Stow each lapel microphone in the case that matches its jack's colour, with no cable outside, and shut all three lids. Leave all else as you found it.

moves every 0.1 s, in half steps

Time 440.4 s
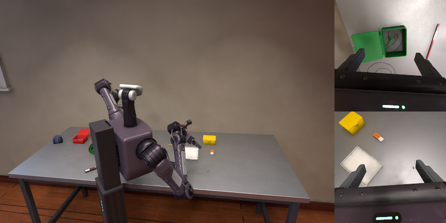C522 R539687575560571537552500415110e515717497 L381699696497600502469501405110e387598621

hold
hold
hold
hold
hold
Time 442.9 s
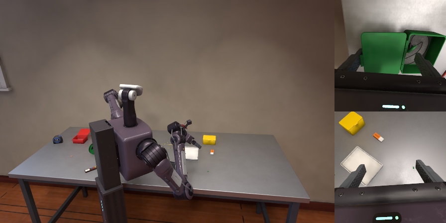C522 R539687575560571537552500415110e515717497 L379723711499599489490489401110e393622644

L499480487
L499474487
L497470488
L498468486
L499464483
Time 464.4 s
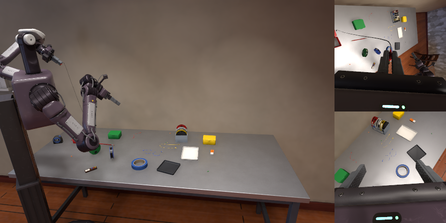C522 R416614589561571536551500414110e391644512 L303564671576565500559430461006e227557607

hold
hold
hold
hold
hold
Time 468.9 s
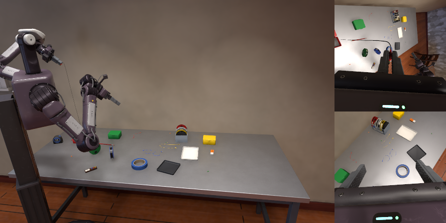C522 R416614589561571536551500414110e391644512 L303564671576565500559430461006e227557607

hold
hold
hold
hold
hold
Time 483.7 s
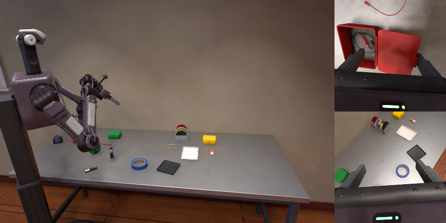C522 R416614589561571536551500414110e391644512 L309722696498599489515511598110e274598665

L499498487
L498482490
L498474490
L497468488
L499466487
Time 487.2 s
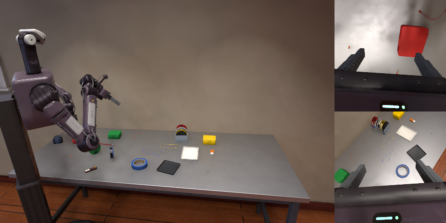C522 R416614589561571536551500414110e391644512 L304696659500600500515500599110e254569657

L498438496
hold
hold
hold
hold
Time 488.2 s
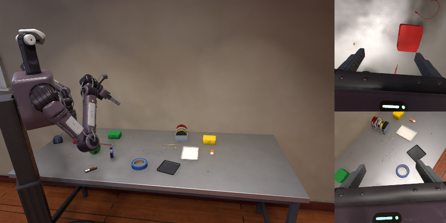C522 R416614589561571536551500414110e391644512 L304688659500600500515500599110e252564654

hold
hold
hold
hold
hold
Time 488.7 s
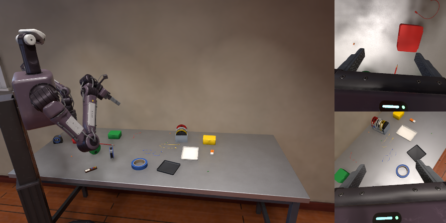C522 R416614589561571536551500414110e391644512 L304688659500600500515500599110e252564654

hold
hold
hold
hold
hold
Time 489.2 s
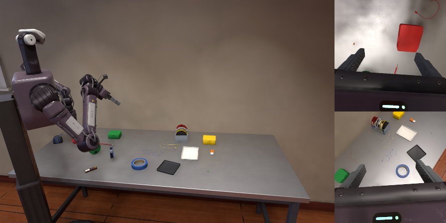C522 R416614589561571536551500414110e391644512 L304688659500600500515500599110e252564654

done
